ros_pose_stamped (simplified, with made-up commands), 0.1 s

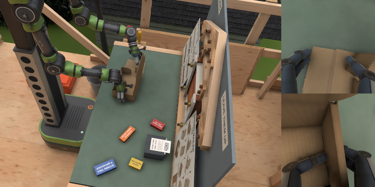R 520 -153 22, 26 -31 -92, -12 -95 28, 3, tips 0 -9 124, 12 11 128, -12 11 128. L 577 169 56, 44 -10 -89, 3 -99 12, 92, tips 0 55 146, 12 -54 147, -12 -54 147. Base. Camera 703 -1162 1472, -5 60 -80, 98 16 6
right_pose: {position: {x: 0.5202, y: -0.1528, z: 0.0223}, orientation: {x: 0.978, y: -0.040, z: 0.139, w: 0.151}}
right_gripper: {position: 0.0032}
right_thumb: {thumb_x: 0.0000, thumb_y: -0.0093, thumb_z: 0.1236}
right_index: {index_x: 0.0115, index_y: 0.0113, index_z: 0.1278}
right_middle: {middle_x: -0.0115, middle_y: 0.0107, middle_z: 0.1275}
left_pose: {position: {x: 0.5773, y: 0.1693, z: 0.0558}, orientation: {x: 0.972, y: 0.028, z: 0.227, w: 0.058}}
left_gripper: {position: 0.0916}
left_thumb: {thumb_x: 0.0000, thumb_y: 0.0551, thumb_z: 0.1458}
left_index: {index_x: 0.0115, index_y: -0.0536, index_z: 0.1467}
left_middle: {middle_x: -0.0115, middle_y: -0.0536, middle_z: 0.1467}
base: {forward: 0.0000, left: 0.0000, turn_left: 0.000}

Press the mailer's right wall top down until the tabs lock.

right_pose: {position: {x: 0.5190, y: -0.1535, z: 0.0168}, orientation: {x: 0.978, y: -0.039, z: 0.136, w: 0.153}}
right_gripper: {position: 0.0000}
right_thumb: {thumb_x: 0.0000, thumb_y: 0.0016, thumb_z: 0.1167}
right_index: {index_x: 0.0115, index_y: -0.0004, index_z: 0.1232}
right_middle: {middle_x: -0.0115, middle_y: 0.0002, middle_z: 0.1225}
left_pose: {position: {x: 0.5588, y: 0.1398, z: 0.0568}, orientation: {x: 0.956, y: -0.054, z: 0.284, w: 0.044}}
left_gripper: {position: 0.0918}
left_thumb: {thumb_x: 0.0000, thumb_y: 0.0547, thumb_z: 0.1456}
left_middle: {middle_x: -0.0115, middle_y: -0.0536, middle_z: 0.1466}
base: {forward: 0.0000, left: -0.0001, turn_left: 0.000}
